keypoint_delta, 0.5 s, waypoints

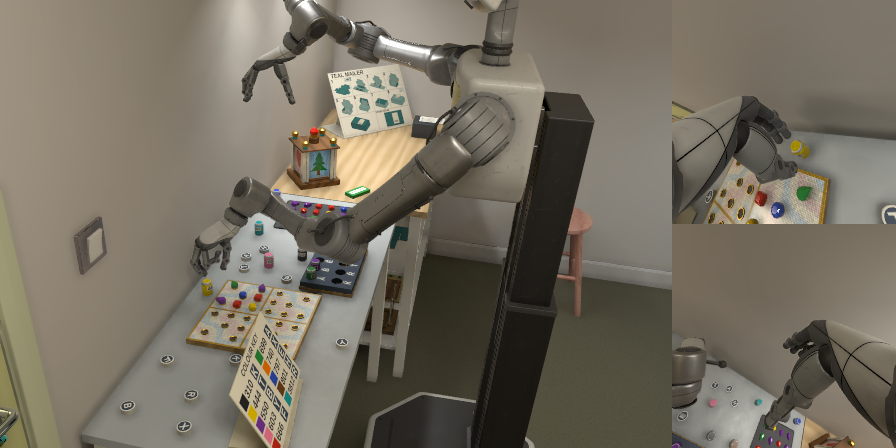R -158 495 1625, 0 100 0, -98 0 19, 104, tips 9 -10 133, 25 112 135, 7 113 135, -11 113 131. L -294 907 1423, 1 100 0, 88 -1 48, 38, tips 14 -23 134, 25 -77 135, 7 -78 135, -11 -44 71. Base. Camera 990, 2 47 88, 100 -4 0

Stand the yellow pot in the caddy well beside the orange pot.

R501500499 L486505494501501503494500497t500500500r500500499 B500500500
